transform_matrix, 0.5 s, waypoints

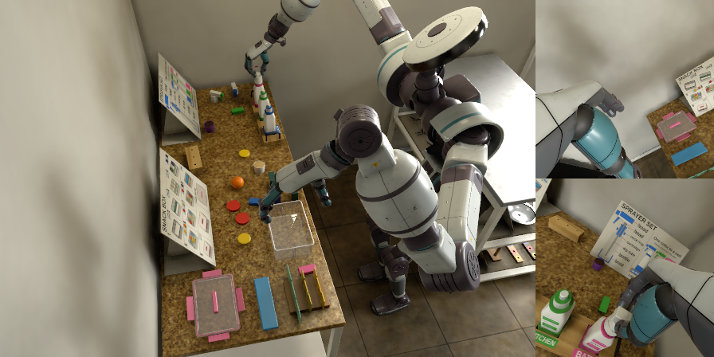R 537 -746 221, 0 0 -100, 100 -3 0, 16, tips 21 38 153, 33 74 154, 10 74 154. L 664 446 634, 0 0 -100, -100 0 0, 119, tips 21 14 152, 30 -130 154, 6 -130 154. Base. Camera 839 1047 1398, -12 -67 -73, -98 21 -3
right matrix: 0.033 0.999 0.001 0.537 0.999 -0.033 0.003 -0.746 0.003 0.001 -1.000 0.221; gripper: 0.016; thumb: 0.021 0.038 0.153; index: 0.033 0.074 0.154; middle: 0.010 0.074 0.154
left matrix: -0.001 -1.000 -0.002 0.664 -1.000 0.001 0.001 0.446 -0.001 0.002 -1.000 0.634; gripper: 0.119; thumb: 0.021 0.014 0.152; index: 0.030 -0.130 0.154; middle: 0.006 -0.130 0.154
base: 0.000 0.000 0.000

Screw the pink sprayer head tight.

right matrix: 0.783 0.622 0.000 0.536 0.622 -0.783 -0.007 -0.747 -0.004 0.005 -1.000 0.222; gripper: 0.001; thumb: 0.026 0.073 0.139; index: 0.031 0.056 0.147; middle: 0.007 0.057 0.146
left matrix: -0.001 -1.000 -0.002 0.664 -1.000 0.001 0.001 0.447 -0.001 0.002 -1.000 0.633
